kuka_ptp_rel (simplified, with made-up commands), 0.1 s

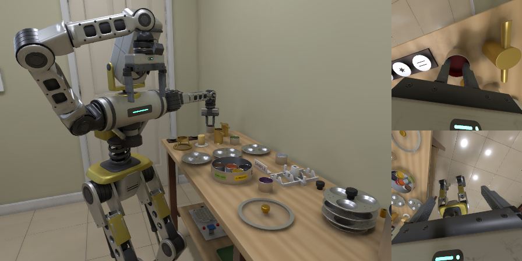R joints 153 32 -109 98 -37 102 -118, 317 -126 433, 0 0 -100, 0 -100 0, 110. L joints 103 135 -93 54 -101 90 -141, -112 734 79, 0 0 -100, 87 49 0, 30. Torso joints 384. Base. Camera 959 -643 557, -63 72 -28, 76 65 -2

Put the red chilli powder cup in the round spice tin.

R: PTP_REL {A1 -0.02, A2 -0.01, A3 -0.01, A4 0.06, A5 -0.01, A6 -0.07, A7 0.03}
L: PTP_REL {A1 -1.07, A2 0.34, A3 3.01, A4 3.44, A5 -0.25, A6 2.80, A7 2.09}
L: GRIP(33.8)
